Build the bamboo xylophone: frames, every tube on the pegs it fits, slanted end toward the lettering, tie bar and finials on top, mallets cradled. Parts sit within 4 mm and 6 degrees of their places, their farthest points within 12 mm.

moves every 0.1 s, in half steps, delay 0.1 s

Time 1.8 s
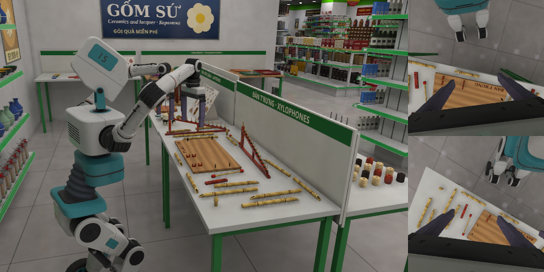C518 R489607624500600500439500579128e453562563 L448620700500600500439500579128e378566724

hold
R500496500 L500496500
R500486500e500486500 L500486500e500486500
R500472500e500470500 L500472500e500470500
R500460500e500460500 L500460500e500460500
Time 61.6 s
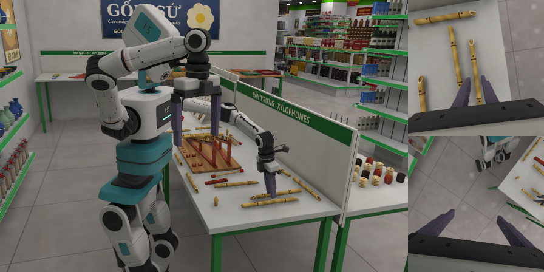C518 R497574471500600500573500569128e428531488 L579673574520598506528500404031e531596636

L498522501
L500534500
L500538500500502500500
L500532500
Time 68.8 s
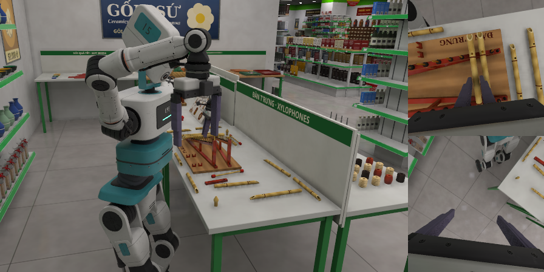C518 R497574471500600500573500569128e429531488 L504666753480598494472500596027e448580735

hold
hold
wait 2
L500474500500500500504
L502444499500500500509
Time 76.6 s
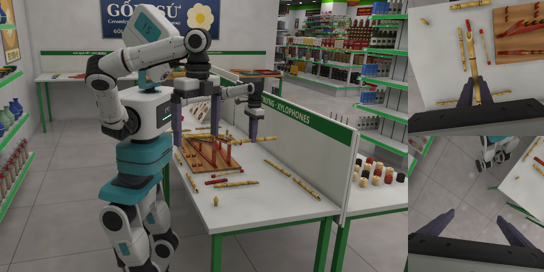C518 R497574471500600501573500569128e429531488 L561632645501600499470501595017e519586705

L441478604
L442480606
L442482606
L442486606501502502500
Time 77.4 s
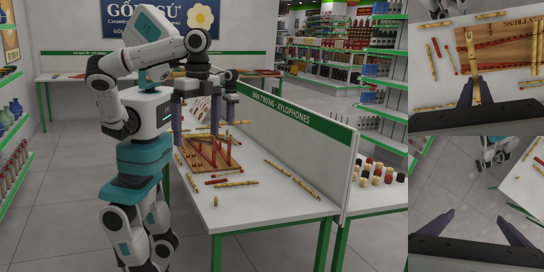C518 R497574471500600500573500569128e428531488 L535625692501600499471501596017e477584733

L442502606501502502500e397506519
L442506606e394488509
L442514606e391460499
L443518605e392446489
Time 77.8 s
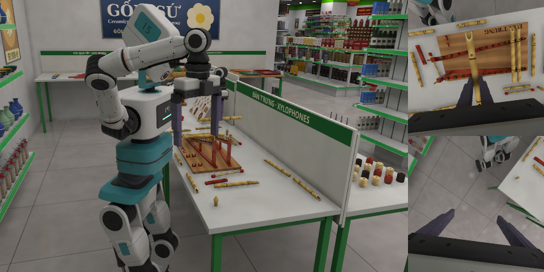C518 R497574471500600500573500569128e428531488 L522626715500600499472501596017e453581735

L444528602e405462484
L447540599
L451562591
L459576577
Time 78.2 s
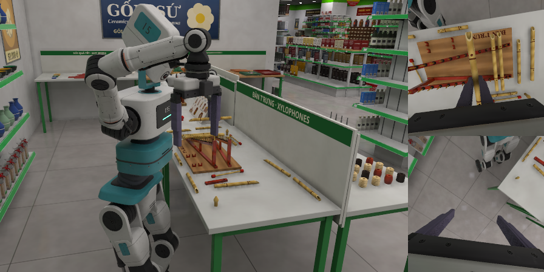C518 R497574471500600500573500569128e428531488 L511636737500600499472501596017e436576732

L470586555
L483586533
L491566517
L497542506
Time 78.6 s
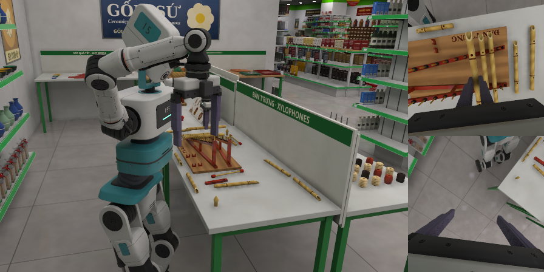C518 R497574471500600500573500569128e428531488 L506653745500600499472500596017e433578731

L500520500
Le498510501
hold
hold
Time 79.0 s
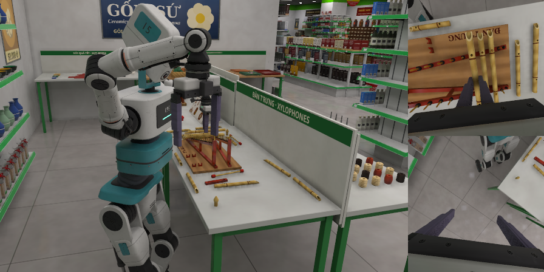C518 R497574471500600500572500569128e428530488 L506656745500600500472500596017e433579731

L500512500
L502524499500502500500
L502530499
L500532500
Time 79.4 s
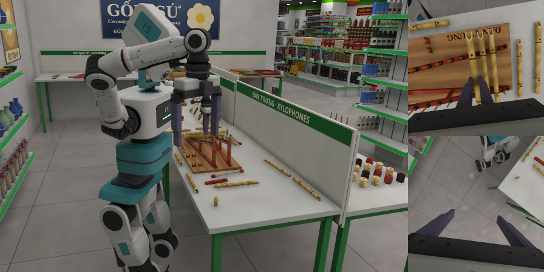C518 R497574471500600500573500569128e428530488 L506660745500600500473500596017e433580731

L500528500
L500520500
hold
hold
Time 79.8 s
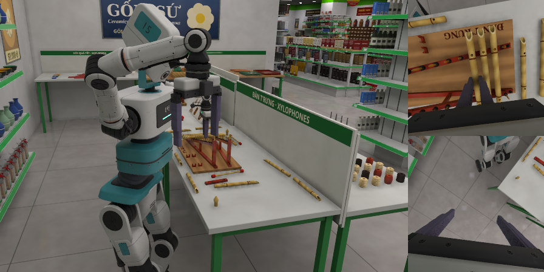C518 R497574471500600500573500569128e428530488 L506665745500600500473500596017e434580732

L499500498
hold
L500500500500500500510
L500500500500500500505
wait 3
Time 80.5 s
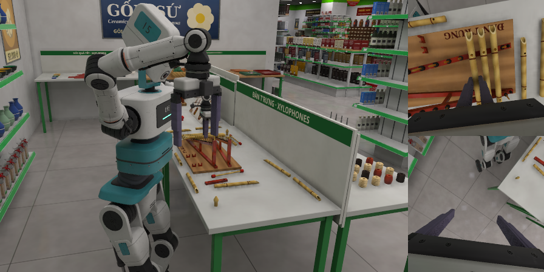C518 R497574471500600500573500569128e428530488 L506665745500600500473500596022e434580732

hold
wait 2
L500474500500500500503
L499450503500500500509
L497444515
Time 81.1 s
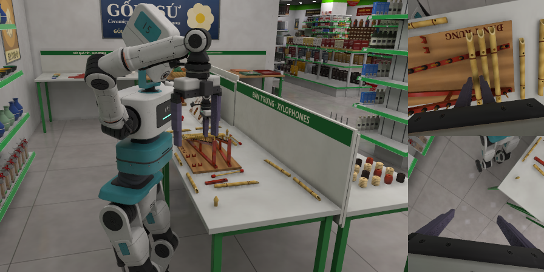C518 R497574471500600500573500569128e428530488 L506659745500600500473500596028e433579731

L494452534
L488474563e503504501
L483500589e512510505
L481522602e521516508
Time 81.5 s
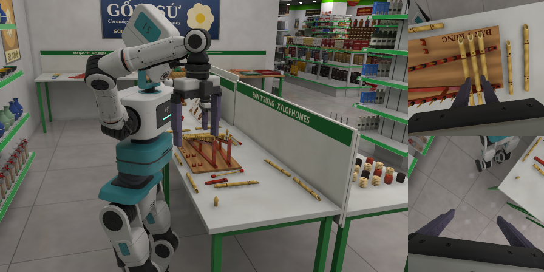C518 R497574470500600500573500569128e428531488 L503653758500600499473501596031e434579731

L479534607
L479544607
L480552604
L484558591
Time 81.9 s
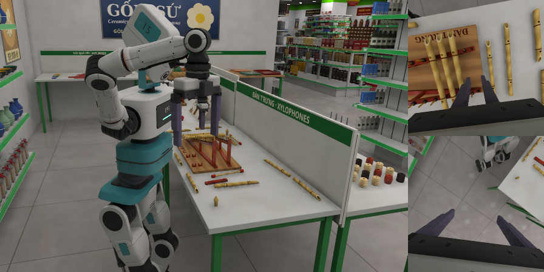C518 R497574471500600500573500569128e428531488 L499662781500600498473501596031e442583734

L486560571
L491550545
L498536520
L500518507
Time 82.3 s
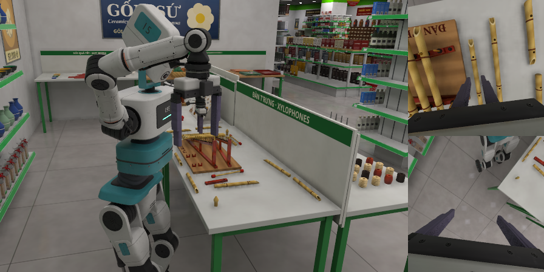C518 R497574471500600500573500569128e428531488 L497673791500600499473501596031e451588735

hold
hold
hold
L503510498
L507520496503500501500
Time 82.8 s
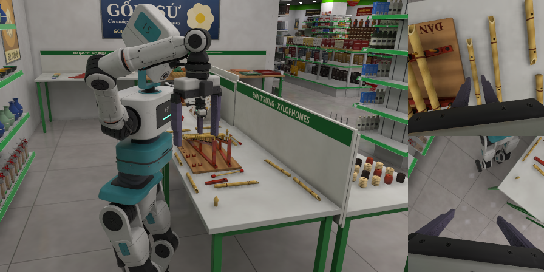C518 R497574471500600500573500569128e428531488 L497674792500600500473500596031e451589735

L505532497
L502538499
L500532500
L502520499
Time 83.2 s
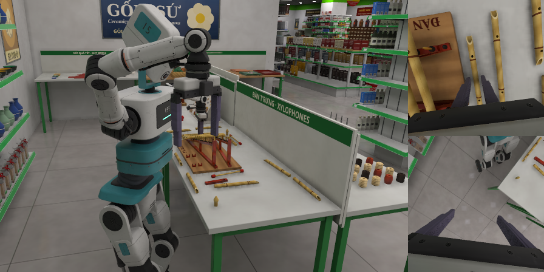C518 R497574471500600500573500569128e428531488 L498681791500600501473499596031e453591735

L500510500
hold
L500500500
L500500500500500500469
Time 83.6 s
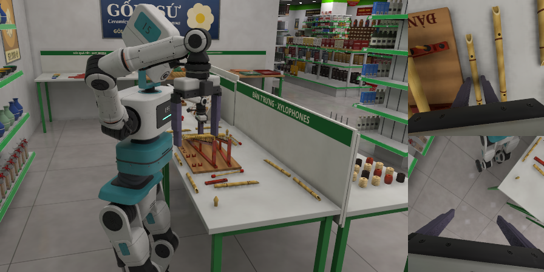C518 R497574471500600500573500569128e428531488 L498683791500600501473499596031e453591735

hold
hold
hold
hold
hold
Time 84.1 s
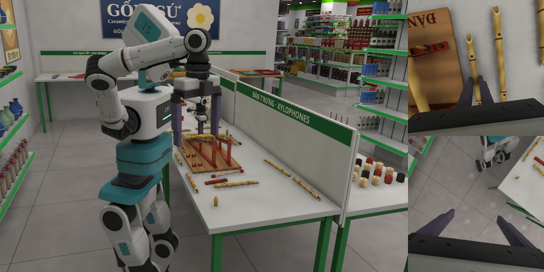C518 R497574471500600500573500569128e428531488 L498683791500600501473499596017e453591735

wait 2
L500484500
L501464497
L503438482
L507416461
